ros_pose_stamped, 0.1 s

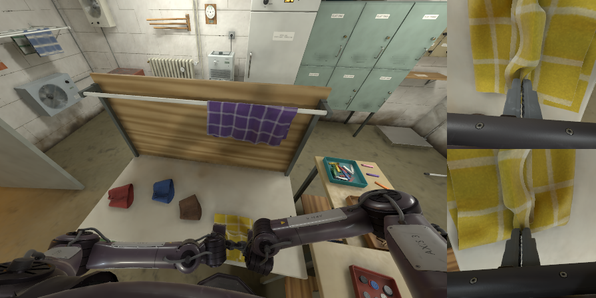R 323 -75 834, 43 0 -90, 90 1 43, 2. L 322 54 835, 42 0 -91, -91 -1 -42, 2. Base. Head 9 45. Camera 135 12 1551, 70 11 -70, 15 -99 0
right_pose: {position: {x: 0.3228, y: -0.0753, z: 0.8345}, orientation: {x: 0.686, y: 0.694, z: 0.155, w: 0.156}}
right_gripper: {position: 0.0020}
left_pose: {position: {x: 0.3215, y: 0.0536, z: 0.8355}, orientation: {x: -0.694, y: 0.686, z: -0.154, w: 0.153}}
left_gripper: {position: 0.0022}
base: {forward: 0.0000, left: 0.0000, turn_left: 0.000}
head: {pan: 0.149, tilt: 0.779}

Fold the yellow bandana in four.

right_pose: {position: {x: 0.3228, y: -0.0751, z: 0.8346}, orientation: {x: 0.686, y: 0.693, z: 0.156, w: 0.156}}
right_gripper: {position: 0.0029}
left_pose: {position: {x: 0.3209, y: 0.0535, z: 0.8350}, orientation: {x: -0.694, y: 0.686, z: -0.154, w: 0.153}}
left_gripper: {position: 0.0031}
